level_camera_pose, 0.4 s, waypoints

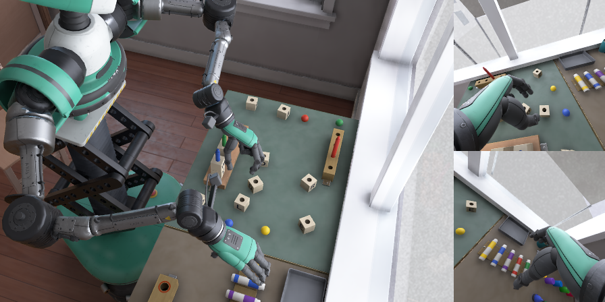R 37 965 458, -1 100 0, 95 0 -30, 96, tips 15 -12 123, 21 106 124, 4 106 125, -13 107 122, -28 104 102. L 49 1006 758, -5 93 -36, -99 -1 13, 46, tips 15 -16 124, 23 -77 125, 6 -77 125, -10 -40 66, -21 -39 60. Base. Camera 1157, 1 78 63, 100 -1 0
R509741365499600500595500470096t500500500i500500500m500500500r500500500l500500500 L512751439495593464401499513046t500500500i500500500m500500500r500500500l500500500 B500500500

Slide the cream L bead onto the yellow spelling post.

R509741364500600500595500470096 L513764433529590467425500434046r500500499
